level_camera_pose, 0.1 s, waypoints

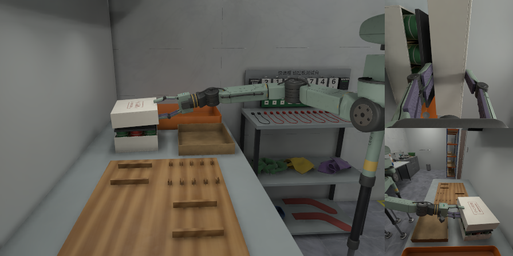R -151 285 1205, -97 19 -13, -18 -98 -5, 61. Base. Camera 440, 0 30 95, 100 1 0
R462571551403519487482402495061 B500500500

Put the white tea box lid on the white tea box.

R462573553402518488482402495052
